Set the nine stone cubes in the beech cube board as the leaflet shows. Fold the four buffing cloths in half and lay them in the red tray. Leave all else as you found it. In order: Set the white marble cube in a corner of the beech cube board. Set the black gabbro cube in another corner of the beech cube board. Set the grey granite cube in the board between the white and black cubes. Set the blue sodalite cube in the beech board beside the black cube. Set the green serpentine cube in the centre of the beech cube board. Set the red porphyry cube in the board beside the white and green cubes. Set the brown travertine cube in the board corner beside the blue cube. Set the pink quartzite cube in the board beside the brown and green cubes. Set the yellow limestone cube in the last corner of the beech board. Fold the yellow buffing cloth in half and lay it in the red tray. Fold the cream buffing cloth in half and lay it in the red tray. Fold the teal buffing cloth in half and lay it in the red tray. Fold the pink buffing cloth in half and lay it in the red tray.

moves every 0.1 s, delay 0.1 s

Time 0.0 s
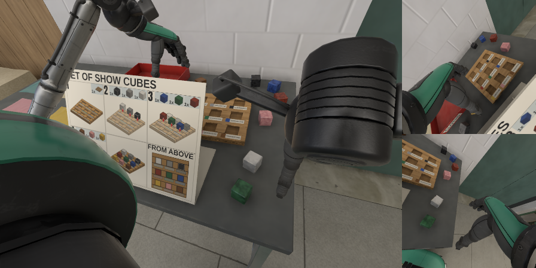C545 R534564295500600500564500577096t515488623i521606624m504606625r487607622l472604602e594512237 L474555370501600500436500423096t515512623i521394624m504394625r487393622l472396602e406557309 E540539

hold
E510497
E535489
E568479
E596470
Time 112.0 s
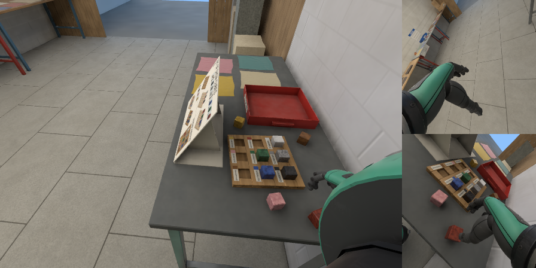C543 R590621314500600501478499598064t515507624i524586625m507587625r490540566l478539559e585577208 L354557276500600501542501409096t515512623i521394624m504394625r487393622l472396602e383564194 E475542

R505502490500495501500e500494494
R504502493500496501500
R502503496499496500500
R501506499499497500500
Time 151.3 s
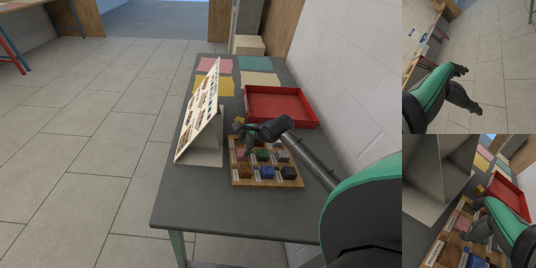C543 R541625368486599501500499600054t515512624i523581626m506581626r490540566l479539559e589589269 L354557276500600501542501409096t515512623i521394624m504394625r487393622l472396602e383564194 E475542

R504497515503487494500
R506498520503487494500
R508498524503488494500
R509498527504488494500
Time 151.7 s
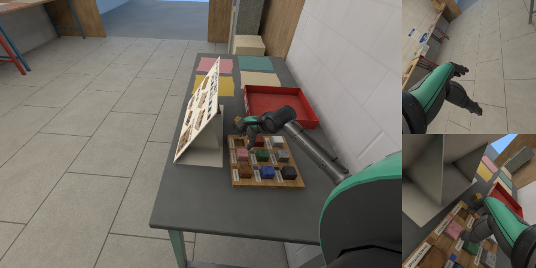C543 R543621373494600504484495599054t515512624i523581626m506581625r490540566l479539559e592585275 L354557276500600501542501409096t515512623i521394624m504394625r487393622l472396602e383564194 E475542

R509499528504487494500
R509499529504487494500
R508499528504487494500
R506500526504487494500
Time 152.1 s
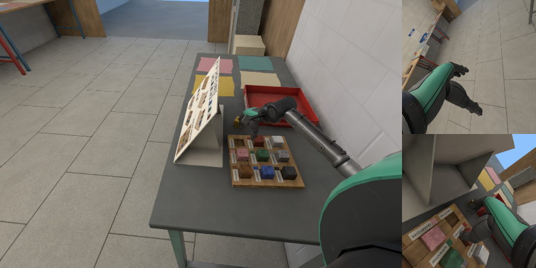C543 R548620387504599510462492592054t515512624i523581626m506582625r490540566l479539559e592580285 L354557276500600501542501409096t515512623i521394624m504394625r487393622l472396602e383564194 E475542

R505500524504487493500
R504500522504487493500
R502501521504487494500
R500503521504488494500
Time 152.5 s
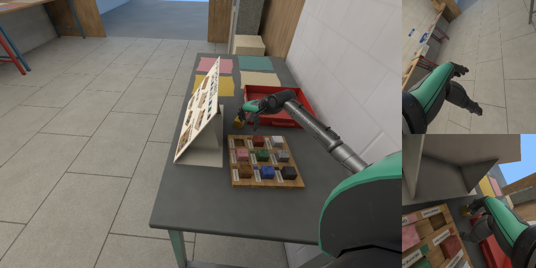C543 R550620398511598517444492583054t515512624i523581626m506582625r490540566l479539559e589576293 L354557276500600501542501409096t515512623i521394624m504394625r487393622l472396602e383564193 E475542

R498504521504488494500
R497504522503487494500
R496505523504487494500
R495506523504487494500
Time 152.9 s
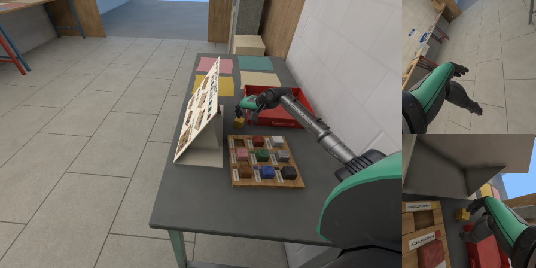C543 R550622408516596524429494570054t515512624i523581626m506582625r490540566l479539559e583574300 L354557276500600501542501409096t515512623i521394624m504394625r487393622l472396602e383564194 E475542

R494506522504487493500
R494505521504487494500
R495505517503490495500
R496503512502493496500
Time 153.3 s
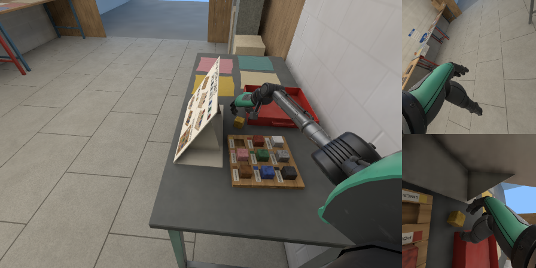C543 R547625418520592533417498555054t515512624i523581626m506582625r490540566l479539559e572571309 L354557276500600501542501409096t515512623i521394624m504394625r487393622l472396602e383564193 E475542

hold
R500500501501499500500
hold
hold
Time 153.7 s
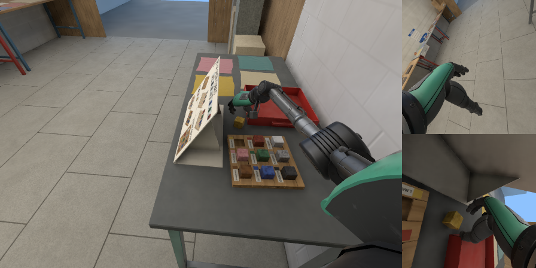C543 R546626421521591536413500550054t515512624i523581626m506582625r490540566l479539559e568568312 L355557276500600501542501409096t515512623i521394624m504394625r487393622l472396602e384564193 E475542

hold
hold
hold
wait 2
R500506500t500498500i500503499m500502500
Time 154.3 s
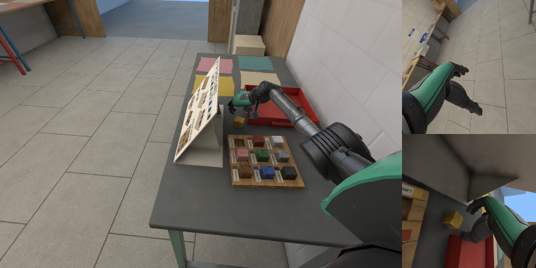C543 R546626421521591537413499550054t515512624i523581626m506582625r490540566l479539559e568569312 L354557276500600501542501409096t515512623i521394624m504394625r487393622l472396602e383564193 E475542

R499513499t500495500i500505499m500505500
R498519499500500499500i500505500
R499522498
R499519498
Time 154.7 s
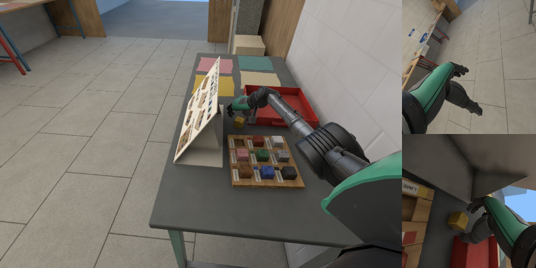C543 R546632421521591537413500550063t515508624i523586625m506586625r490540566l479539559e565569313 L354557276500600501542501409096t515512623i521394624m504394625r487393622l472396602e383564193 E475542

R499513499
R499506499
hold
hold
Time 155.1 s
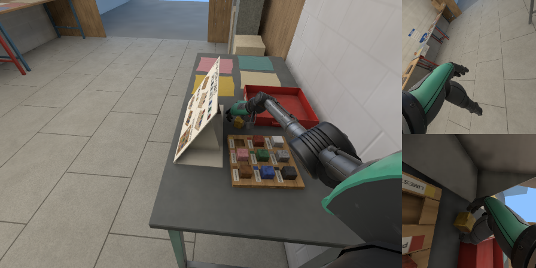C543 R545637421521591536413500550064t515508624i523587625m506586625r490540566l479539559e562569313 L354557276500600501542501409096t515512623i521394624m504394625r487393622l472396602e383564193 E475542

hold
Rt500504500i500498500m500497500
Rt500506500i500495500m500495500
Rt500506500
Rt500505500i500495500m500495500
Rt500504500i500495500m500495500
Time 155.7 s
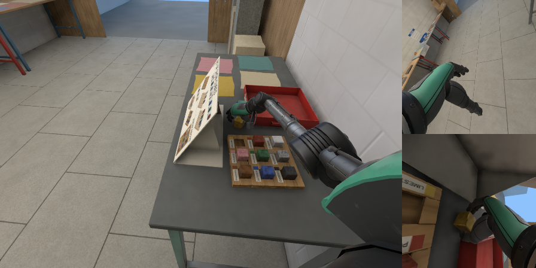C543 R545637421522591536413500550055t515513624i523583625m506582625r490540566l479539559e562569313 L354557276500600501542501409096t515512623i521394624m504394625r487393622l472396602e383564193 E475542

Rt500504500i500495500
Rt500503500i500495500m500496500
Rt500504500i500495500m500496500
Rt500499500i500495500m500496500
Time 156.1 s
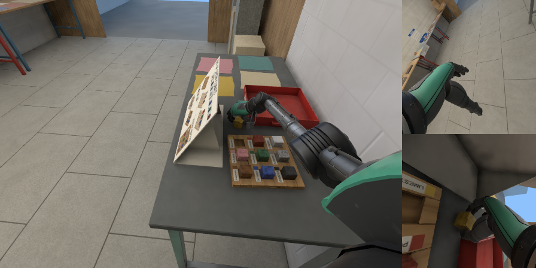C543 R545637421522591536413500550045t515516624i523577625m506577625r490540566l479539559e562569313 L354557276500600501542501409096t515512623i521394624m504394625r487393622l472396602e383564193 E475542

Ri500495500m500496500
Ri500495500m500496500
Ri500495500m500496500
Ri500499500m500496500
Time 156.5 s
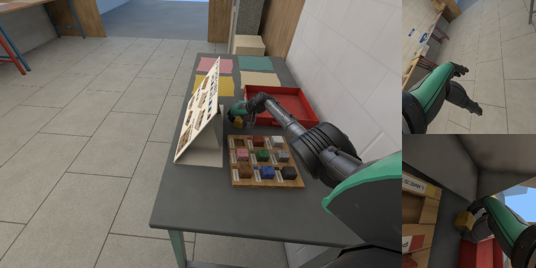C543 R545637421522591536413500550040t515516624i523570626m506571625r490540566l479539559e562569313 L354557276500600501542501409096t515512623i521394624m504394625r487393622l472396602e383564193 E475542

Rm500496500
Rm500496500
Rt500507499i500496499m500499499
Rt501518497i499491498m500494498r500501498l500500498
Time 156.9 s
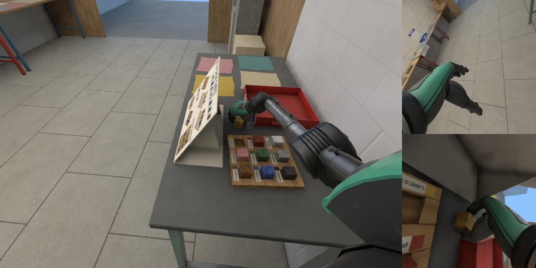C543 R545637421522591536413500550039t515515624i523570626m506568625r490540566l479539559e562569313 L354557276500600501542501409096t515512623i521394624m504394625r487393622l472396602e383564194 E475542

Rt502528494i499487497m500490496r500500497
Rt502529493i499486496m499487495l501500497
Rt502529493i498485496m499486495r500500497
Ri498484496r500500497l501501497
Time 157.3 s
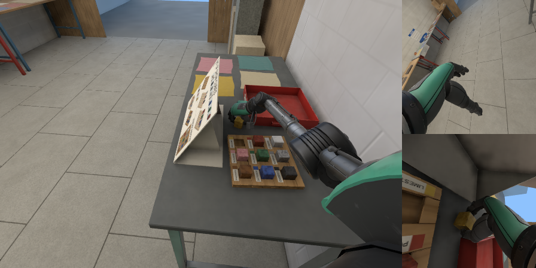C543 R546637421522591536413500550034t515518624i524568625m506568625r490540563l479539557e562569313 L354557276500600501542501409096t515512623i521394624m504394625r487393622l472396602e383564194 E475542

Rt503529492r500500497
Rt503530492i499485496r500500497l500500498
R500498500r500501497l500500498
R500488501
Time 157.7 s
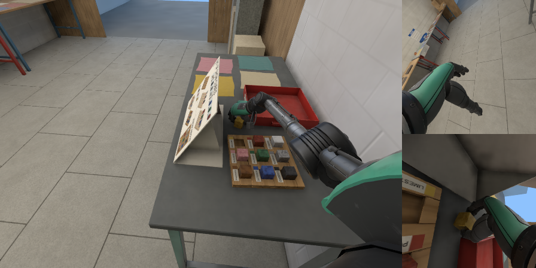C543 R545637421522591536413500550034t515518624i524567626m506567625r491540559l479540554e562569313 L354557276500600501542501409096t515512623i521394624m504394625r487393622l472396602e383564193 E475542

R500477500
R500473497500498500500r499501498l500501499
R500475492500495500500
R498480481500491500500
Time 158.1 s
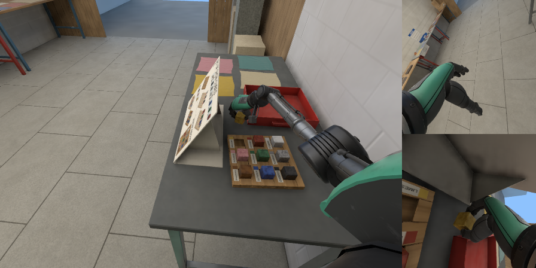C543 R545628420521590537412500548034t515518624i524567626m506567625r490541557l479540552e567570311 L354557276500600501542500409096t515512623i521394624m504394625r487393622l472396602e383564193 E475542

R496487470500488500500r500502499l500501499
R496492463499486501500
R497493461499486501500
R497494460500486501500
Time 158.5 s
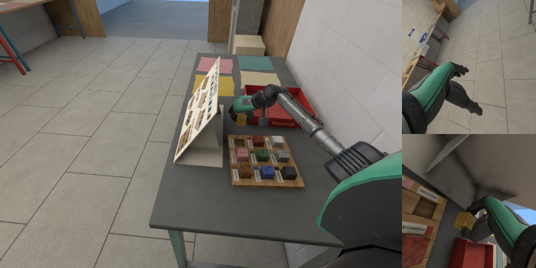C543 R544623409515590540406500534034t515518624i524567626m506567625r490543556l478541551e580573303 L354557276500600501542500409096t515512623i521394624m504394625r487393622l472396602e383564193 E475542

R497495460499486501500
R497496464499486500500e524495482
R498499471499486500500e518495487
R499510483499490501500e506501493
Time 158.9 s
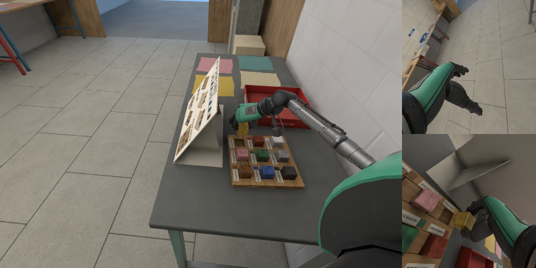C543 R542620391505590543401501511034t515518624i524567626m506567625r490543556l478542551e592573294 L354557276500600501542501409096t515512623i521394624m504394625r487393622l472396602e383564194 E475542

R500521494500494501500
R500523499
R500518500
R500509499
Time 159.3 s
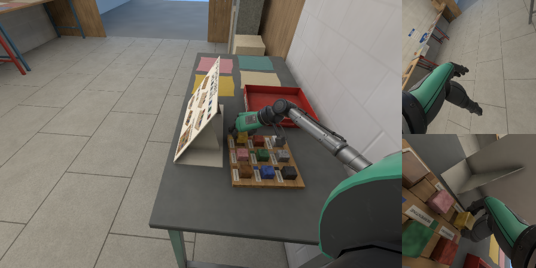C543 R542629388501590543400500503034t515518624i524567626m506567625r490543556l478542551e592575291 L354557276500600501542501409096t515512623i521394624m504394625r487393622l472396602e383564193 E475542

hold
R500499500
Rt504530492i497485495
hold
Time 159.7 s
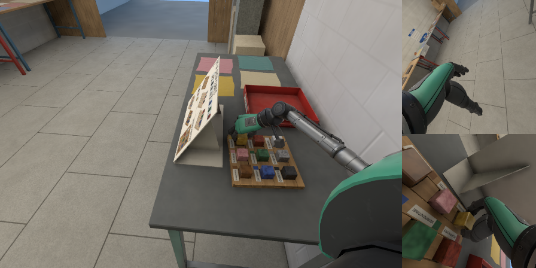C543 R542630388501590543400500503034t515518624i524567626m506567625r490543556l478542551e591576291 L354557276500600501542501409096t515512623i521394624m504394625r487393622l472396602e383564194 E475542

hold
hold
hold
hold
R499499500499499499500
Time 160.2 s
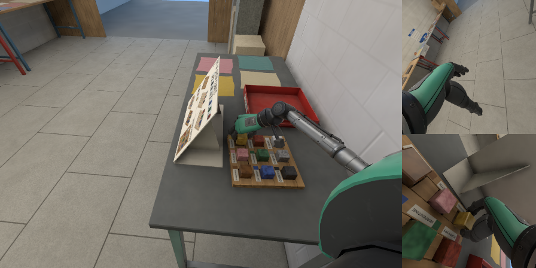C543 R542630388501590543400500503034t516518624i523567626m506567625r490543556l478542551e591576291 L354557276500600501542501409096t515512623i521394624m504394625r487393622l472396602e383564193 E475542

R498498500498499499500
R497498500498499499500
R497498500499498499500
hold
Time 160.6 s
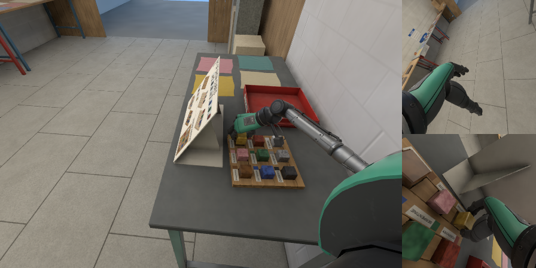C543 R541630388502591541400501502034t516518624i523567626m506567625r490543556l478542551e590576292 L354557276500600501542501409096t515512623i521394624m504394625r487393622l472396602e383564193 E475542

hold
R500501499
R500503499t501530492m500488496
R500506500
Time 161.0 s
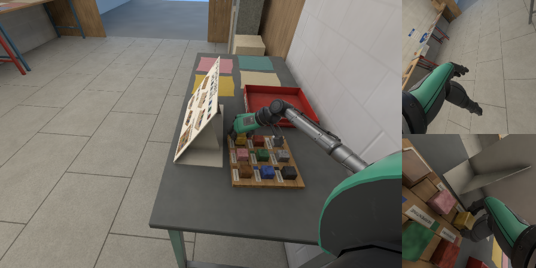C543 R541630388502591541400502501034t516518624i523567626m506567625r490543556l478542551e590576293 L354557276500600501542501409096t515512623i521394624m504394625r487393622l472396602e383564193 E475542

R500507500
R500505500
R500503500
hold
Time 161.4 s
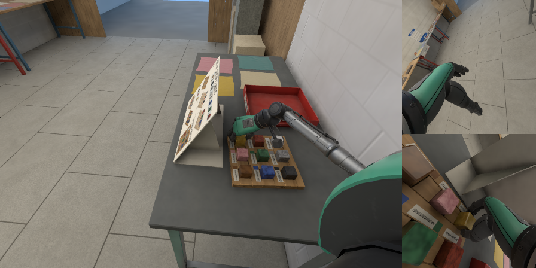C543 R541633388502591541400502501034t515518624i523567626m507567625r490543556l478542551e589576293 L354557276500600501542501409096t515512623i521394624m504394625r487393622l472396602e383564193 E475542

hold
hold
hold
hold
hold
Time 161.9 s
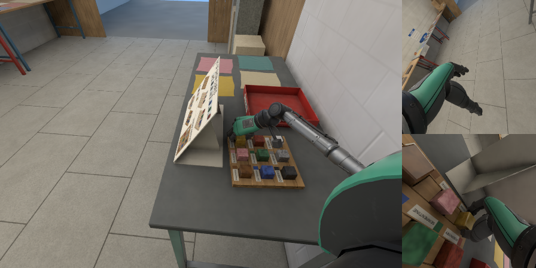C543 R540633388502591541400502501034t515518624i523567626m507567625r490543556l478542551e589577293 L354557276500600501542501409096t515512623i521394624m504394625r487393622l472396602e383564194 E475542

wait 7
R500501500t502523495i499489497m499490497
Rt500508499i500496499m500497499
Rt500499500i500501500m500501500
Rt500499500i500501500m500501500
